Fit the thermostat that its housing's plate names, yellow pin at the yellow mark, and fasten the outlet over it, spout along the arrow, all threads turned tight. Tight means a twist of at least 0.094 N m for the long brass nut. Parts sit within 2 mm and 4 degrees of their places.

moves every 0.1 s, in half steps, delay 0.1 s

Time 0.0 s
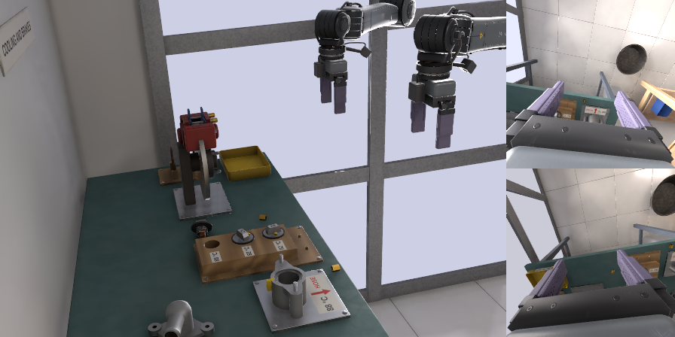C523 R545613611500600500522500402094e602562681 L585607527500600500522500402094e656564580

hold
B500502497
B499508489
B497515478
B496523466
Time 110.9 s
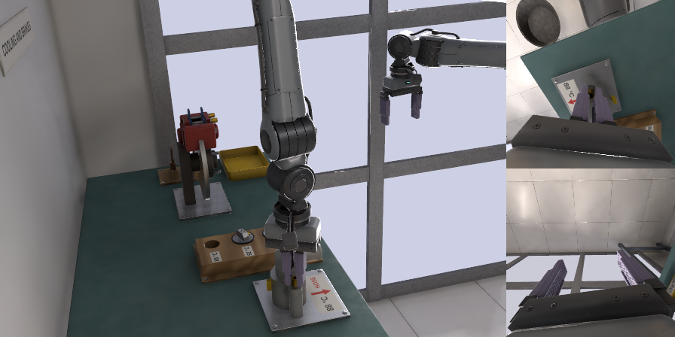C523 R597635638500600500407500462094e676584594 L509656475499600500408499539012e505514498

L501500502500614500500
L503500501500616500500
L502500499500616500500
L502500499500614500500
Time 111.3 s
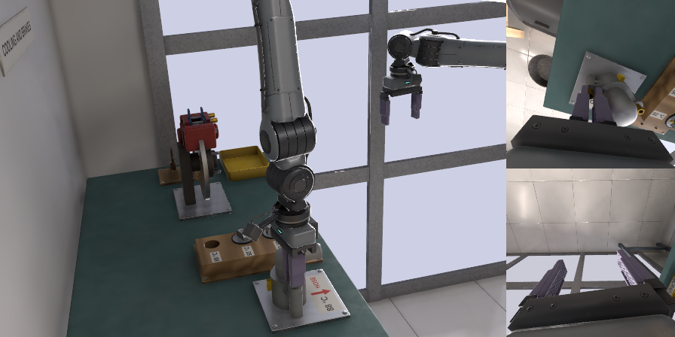C523 R597635638500600500407500462094e676584594 L509656475500600500472499596012e505514499

L502500499500614500500
L502500499500614500500
L502500499500614500500
L502500499500614500500
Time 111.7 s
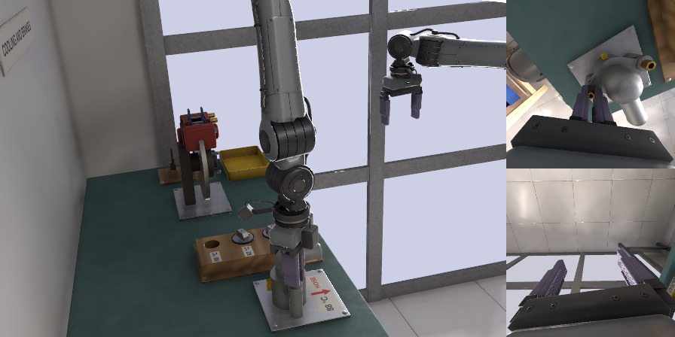C523 R597635638500600500407500462094e676584594 L509656475500600501555499583012e505515499

L502500499500616500500
L502500499500616500500
L501500497500614500500
L501500497500610500500
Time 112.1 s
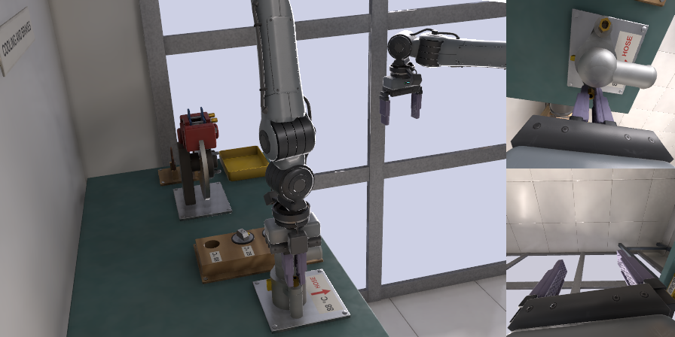C523 R597635638500600500407500462094e676584594 L509656475500600500600500510012e505515499

L501500497500588500500
L501500497500560500510
L499500498500532500506
hold
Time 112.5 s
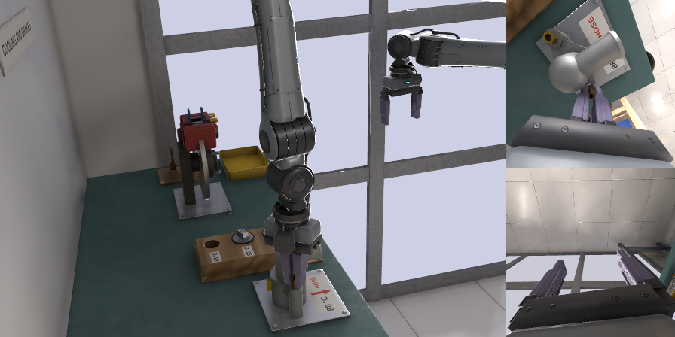C523 R597635638500600500407500462094e676584594 L509656475500600500584500446012e505515499

hold
hold
L501500502
hold
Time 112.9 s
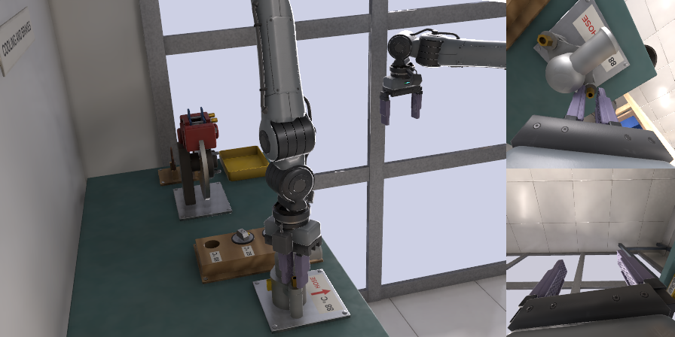C523 R597635638500600500407500462094e676584594 L509656475500600500582500443018e505515499

hold
hold
L500494500500478500500
L500490500500452500500
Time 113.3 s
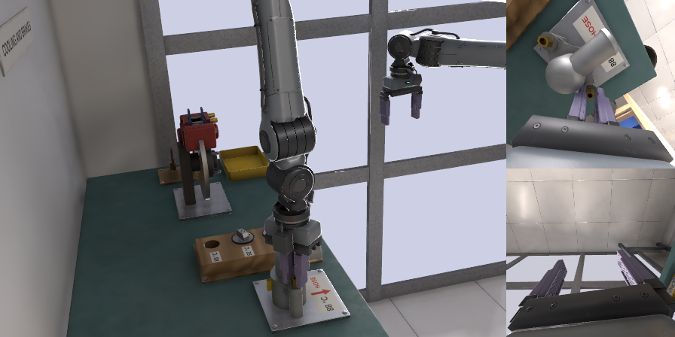C523 R597635638500600500407500462094e676584594 L509656475500600500583500445018e505515499

L498492501500422500500
L500498500500398500500
L501500502500388500500
L501500502500386500500
